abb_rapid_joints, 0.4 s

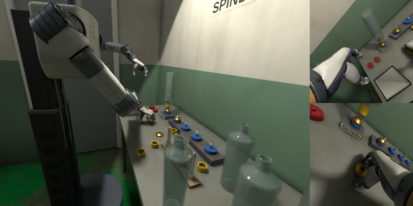R joints 37 -7 -93 74 -1 -81 93, 407 167 726, 2 1 -100, 100 1 2, 39, tips 14 9 115, 15 83 116, 6 43 74, -10 40 66, -21 39 60. L joints 78 113 -86 137 69 -49 32, 359 420 1032, 0 0 -100, -100 0 0, 70, tips 15 -4 124, 23 -89 125, 7 -90 125, -10 -40 66, -21 -39 59. Torso joints 749. Base. Camera 304 -748 1166, 15 94 -30, 99 -15 4
T_ROB_R: MoveAbsJ [37.0,-7.1,-92.7,74.3,-0.5,-81.0,92.6], vmax, fine, tool0;
T_ROB_R: g_MoveTo 38.9;
T_ROB_R: Set_thumb [14.3,9.2,115.0];
T_ROB_R: Set_index [14.9,83.2,116.0];
T_ROB_R: Set_middle [6.3,43.1,73.9];
T_ROB_R: Set_ring [-10.0,39.8,65.5];
T_ROB_R: Set_little [-21.2,38.7,59.5];
T_ROB_L: MoveAbsJ [78.2,113.1,-86.4,136.7,68.9,-48.6,32.3], vmax, fine, tool0;
T_ROB_L: g_MoveTo 70.4;
T_ROB_L: Set_thumb [14.8,-4.1,124.2];
T_ROB_L: Set_index [23.4,-89.2,125.5];
T_ROB_L: Set_middle [6.6,-89.7,125.3];
T_ROB_L: Set_ring [-9.8,-40.1,65.8];
T_ROB_L: Set_little [-21.2,-38.8,59.4];
Set_torso [749.0];
Set_base [0.0,0.0,0.0];

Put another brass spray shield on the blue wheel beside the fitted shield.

T_ROB_R: MoveAbsJ [35.5,-7.5,-91.9,72.2,-2.4,-79.4,92.3], vmax, fine, tool0;
T_ROB_R: g_MoveTo 26.4;
T_ROB_R: Set_thumb [16.7,18.8,106.8];
T_ROB_R: Set_index [16.2,75.4,107.7];
T_ROB_R: Set_middle [6.3,43.1,74.0];
T_ROB_R: Set_ring [-10.0,39.7,65.6];
T_ROB_R: Set_little [-20.9,38.7,59.6];
T_ROB_L: MoveAbsJ [78.2,113.1,-86.3,136.8,69.0,-48.7,32.2], vmax, fine, tool0;
T_ROB_L: g_MoveTo 70.6;
T_ROB_L: Set_thumb [14.8,-3.9,125.0];
T_ROB_L: Set_index [23.4,-89.0,125.5];
T_ROB_L: Set_middle [6.6,-90.2,125.7];
T_ROB_L: Set_ring [-9.8,-40.0,65.8];
T_ROB_L: Set_little [-21.1,-38.8,59.2];
Set_base [0.1,0.0,0.0];
